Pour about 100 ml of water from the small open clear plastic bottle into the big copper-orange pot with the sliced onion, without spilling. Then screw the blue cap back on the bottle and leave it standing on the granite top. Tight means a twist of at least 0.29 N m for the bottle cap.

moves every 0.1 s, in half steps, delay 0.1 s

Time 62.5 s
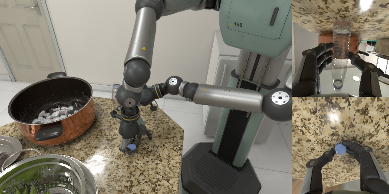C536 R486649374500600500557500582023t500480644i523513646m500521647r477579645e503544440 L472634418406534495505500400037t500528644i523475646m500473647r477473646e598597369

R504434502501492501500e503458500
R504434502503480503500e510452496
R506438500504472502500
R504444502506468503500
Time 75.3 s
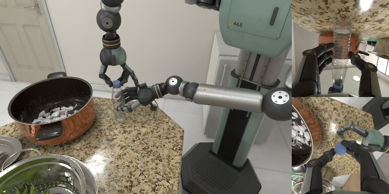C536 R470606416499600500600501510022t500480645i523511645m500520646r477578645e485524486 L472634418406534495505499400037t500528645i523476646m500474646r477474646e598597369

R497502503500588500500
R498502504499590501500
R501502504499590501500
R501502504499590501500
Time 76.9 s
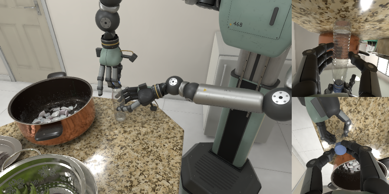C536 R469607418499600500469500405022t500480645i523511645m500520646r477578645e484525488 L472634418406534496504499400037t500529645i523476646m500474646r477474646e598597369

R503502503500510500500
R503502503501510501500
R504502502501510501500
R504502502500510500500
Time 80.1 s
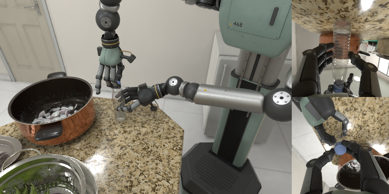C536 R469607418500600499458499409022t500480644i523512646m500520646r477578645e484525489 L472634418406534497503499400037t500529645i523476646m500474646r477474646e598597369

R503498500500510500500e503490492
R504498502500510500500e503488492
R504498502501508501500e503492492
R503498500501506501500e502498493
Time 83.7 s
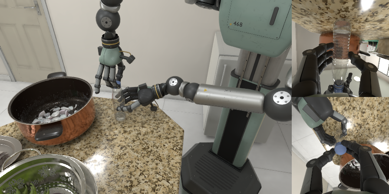C536 R469607418499600499452499412022t500480644i523511646m500520646r477578645e485523489 L472634418406534497503500400037t500528645i523476646m500474646r477474646e598597368

hold
hold
hold
hold
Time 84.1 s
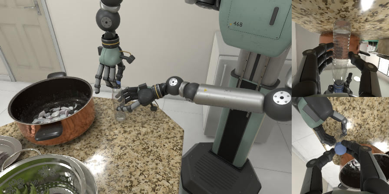C536 R469607418499600499452499412022t500480644i523511646m500520646r477578645e485523489 L472634418406534497503500400037t500528645i523476646m500474646r477474646e598597368

hold
hold
hold
hold
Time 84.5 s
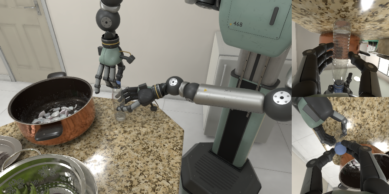C536 R469607418499600499452499412022t500480644i523511646m500520646r477578645e485523489 L472634418406534497503500400037t500528645i523476646m500474646r477474646e598597368

hold
hold
hold
hold
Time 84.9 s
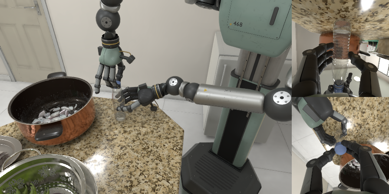C536 R469607418499600499452499412022t500480644i523511646m500520646r477578645e485523489 L472634418406534497503500400037t500528645i523476646m500474646r477474646e598597368

hold
hold
hold
hold
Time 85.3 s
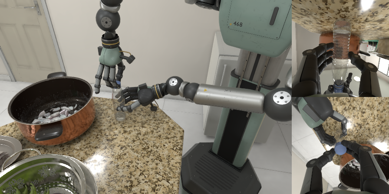C536 R469607418499600499452499412022t500480644i523511646m500520646r477578645e485523489 L472634418406534497503500400037t500528645i523476646m500474646r477474646e598597368

hold
hold
hold
hold
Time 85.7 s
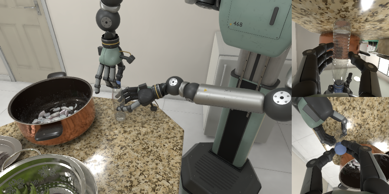C536 R469607418499600499452499412022t500480644i523511646m500520646r477578645e485523489 L472634418406534497503500400037t500528645i523476646m500474646r477474646e598597368

hold
hold
hold
hold
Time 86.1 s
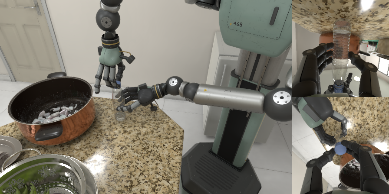C536 R469607418499600499452499412022t500480644i523511646m500520646r477578645e485523489 L472634418406534497503500400037t500528645i523476646m500474646r477474646e598597368

hold
hold
hold
hold
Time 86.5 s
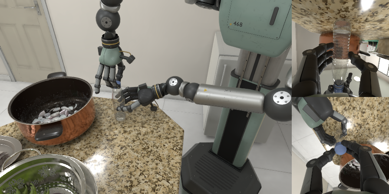C536 R469607418499600499452499412022t500480644i523511646m500520646r477578645e485523489 L472634418406534497503500400037t500528645i523476646m500474646r477474646e598597368

hold
hold
hold
hold
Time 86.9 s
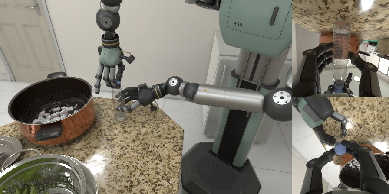C536 R469607418499600499452499412022t500480644i523511646m500520646r477578645e485523489 L472634418406534497503500400037t500528645i523476646m500474646r477474646e598597368

hold
hold
hold
hold
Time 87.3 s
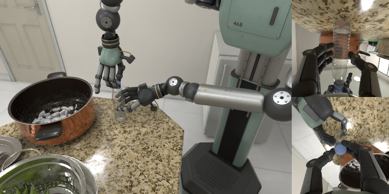C536 R469607418499600499452499412022t500480644i523511646m500520646r477578645e485523489 L472634418406534497503500400037t500528645i523476646m500474646r477474646e598597368

hold
hold
hold
hold
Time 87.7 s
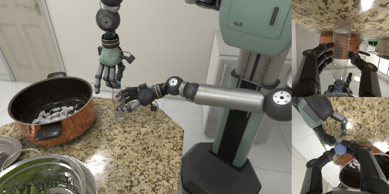C536 R469607418499600499452499412022t500480644i523511646m500520646r477578645e485523489 L472634418406534497503500400037t500528645i523476646m500474646r477474646e598597368

hold
hold
hold
hold
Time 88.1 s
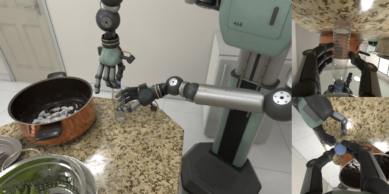C536 R469607418499600499452499412022t500480644i523511646m500520646r477578645e485523489 L472634418406534497503500400037t500528645i523476646m500474646r477474646e598597368

hold
hold
R503498500500502500500t500526487i500485493m500477491 Lt500481492i500507498m500507499r500508498
Rt500512496i500493498m500489497 Lt500491498i500503500m500503500r500504500
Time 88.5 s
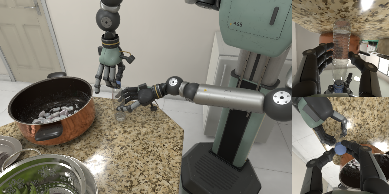C536 R469607418499600499452499412022t500480644i523511646m500520646r477578645e485523489 L472634418406534497503500400037t500528645i523476646m500474646r477474646e598597368

Rt500499500i500500501m500499500 Lt500501500i500500501m500500501r500500501
Ri500501500m500501500 Li500499500m500499500r500499500
Rt500499500 Li500499500
Ri500501499 Lt500500499m500499499r500500499
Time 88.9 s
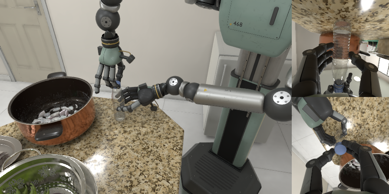C536 R469607418499600499452499412026t500478645i523513647m500522647r477578645e485523489 L472634418406534497503500400040t500531646i523475647m500473647r477472647e598597369

Rt500499500i500502500m500501500 Lt500501500i500498500m500498500r500499500
Rt500495500i500507500m500505500r500505498 Lt500505500i500493500m500494500r500495500
Rt500489499i500516500m500509499r500514492 Lt500509500i500487500m500489501r500490500
Rt500486500i500521500m500513499r500517491 Lt500512499i500486500m500487500r500486500
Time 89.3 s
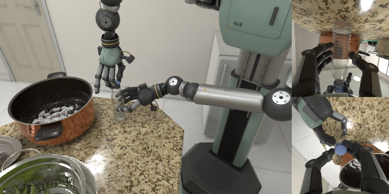C536 R469607418499600499451499413029t500477645i523515646m500524647r477579645e485523489 L472634418406534496504499400045t500532645i523472647m500470646r477470646e598597369

Rt500487500i500518500m500512500r500516490 Lt500512499i500487500m500488500r500487500
Rt500488500i500514500m500511500r500512491 Lt500511500i500489500m500489500r500488500
Rt500488500i500511500m500511500r500506495 Lt500511500i500489500m500489500r500489500
Rt500488500i500510500m500510500r500507494 Lt500511500i500489500m500489500r500489500
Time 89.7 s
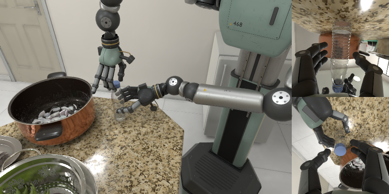C536 R469607418499600499451499413056t500463645i523535646m500537646r477597634e485523489 L472634418406534496504499400070t500544645i523457647m500456646r477456646e598597369

Rt500492500m500507500r500507494 Lm500493500r500493500
Rt500496500m500503500r500504496 Li500495500
Lt500503500
Rm500499500
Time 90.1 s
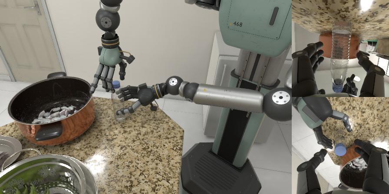C536 R469607418499600499451499413075t500453645i523544646m500546646r477602629e485523489 L472634418406534496504499400090t500554645i523447647m500447647r477446646e598597369

hold
hold
hold
hold
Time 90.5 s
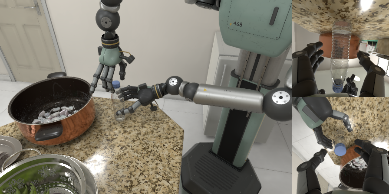C536 R469607418499600499451499413074t500453645i523545646m500546646r477602629e485523489 L472634418406534496504499400091t500555645i523446647m500447647r477446646e598597369

hold
hold
hold
hold
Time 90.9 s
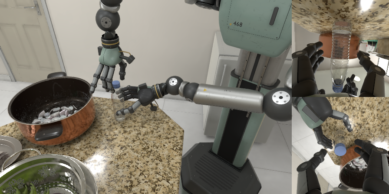C536 R469607418499600499451499413074t500453645i523545646m500545646r477602629e485523489 L472634418406534496504499400091t500555645i523446647m500447647r477446646e598597369

hold
hold
hold
R504486502 L517492501
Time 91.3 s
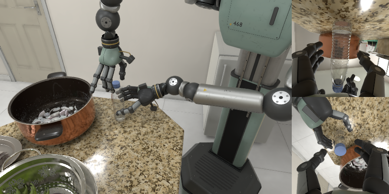C536 R469607418499600499451499413074t500453645i523545646m500545646r477602629e485523489 L472634418406534496504499400091t500555645i523446647m500447647r477446646e598597369

R504468502e509474495 L534486501
R506450500e517450492 L551480502
R507438502e521440494 L568474502
R507428510e527434502 L579468503
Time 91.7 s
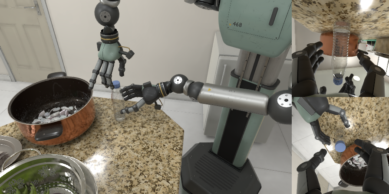C536 R468601418499600499451499413074t500453645i523545646m500545646r477602629e487517489 L478631418406535496504499400091t500555645i523446647m500447647r477446646e602597365

R508418520500498500500e534426510 L588464506
R506416530e538426517 L590462506
R507422534e538434520 L589460504
R507434534e531452518 L581464504
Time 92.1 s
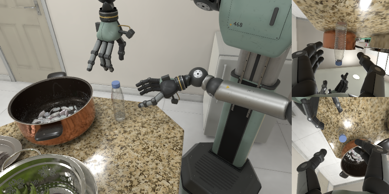C536 R469584422499600499452499412074t500453645i523545646m500545646r477602629e494501493 L496624419406535496504500400091t500555645i523446647m500447647r477446646e610595356

R509444530e524464516 L566470504
R506456524e524468511 L552478500
R505466520e520474506 L542482501
R505480514e511486500 L527488502
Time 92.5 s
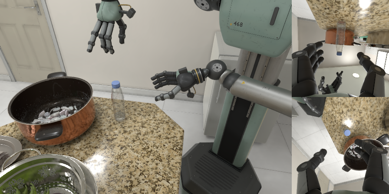C536 R470572429499600499452499412074t500453645i523545646m500545646r477602629e500492498 L511617420406535496504500400091t500555645i523446647m500447647r477446646e615592351

hold
R503498500 L504500502
hold
L503498500
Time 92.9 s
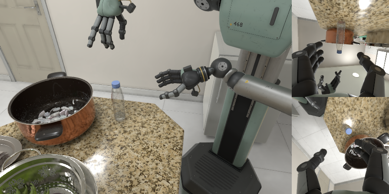C536 R470569430499600499452499412074t500453645i523545646m500545646r477602629e501490500 L514616420406535496504500400091t500555645i523446647m500447647r477446646e615592350

hold
hold
hold
hold
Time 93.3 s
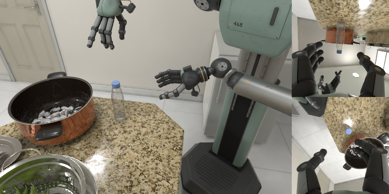C536 R470569430499600499452499412074t500453645i523545646m500545646r477602629e501490500 L514616420406535496504500400091t500555645i523446647m500447647r477446646e615592350

hold
hold
hold
hold
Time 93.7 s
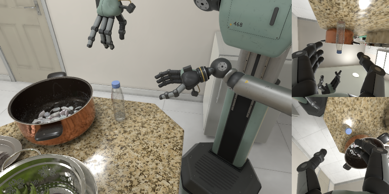C536 R470569430499600499452499412074t500453645i523545646m500545646r477602629e501490500 L514616420406535496504500400091t500555645i523446647m500447647r477446646e615592350

hold
hold
hold
hold
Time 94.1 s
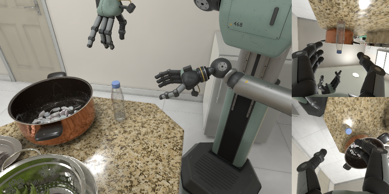C536 R470569430499600499452499412074t500453645i523545646m500545646r477602629e501490500 L514616420406535496504500400091t500555645i523446647m500447647r477446646e615592350

hold
hold
hold
hold
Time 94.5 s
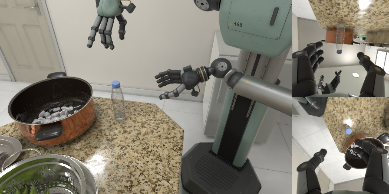C536 R470569430499600499452499412074t500453645i523545646m500545646r477602629e501490500 L514616420406535496504500400091t500555645i523446647m500447647r477446646e615592350

hold
hold
hold
hold
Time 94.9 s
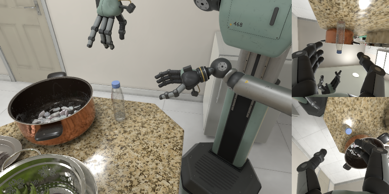C536 R470569430499600499452499412074t500453645i523545646m500545646r477602629e501490500 L514616420406535496504500400091t500555645i523446647m500447647r477446646e615592350

hold
hold
hold
hold
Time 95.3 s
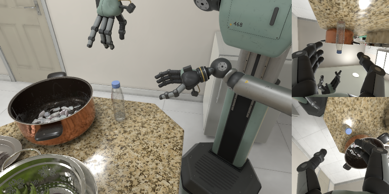C536 R470569430499600499452499412074t500453645i523545646m500545646r477602629e501490500 L514616420406535496504500400091t500555645i523446647m500447647r477446646e615592350

hold
hold
hold
hold
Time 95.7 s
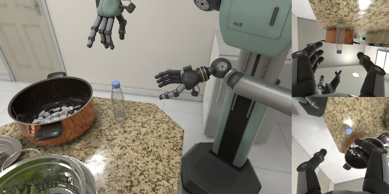C536 R470569430499600499452499412074t500453645i523545646m500545646r477602629e501490500 L514616420406535496504500400091t500555645i523446647m500447647r477446646e615592350

hold
hold
hold
hold
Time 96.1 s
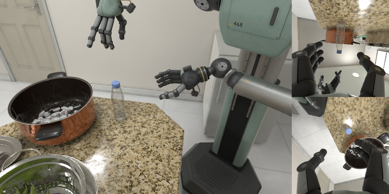C536 R470569430499600499452499412074t500453645i523545646m500545646r477602629e501490500 L514616420406535496504500400091t500555645i523446647m500447647r477446646e615592350

done
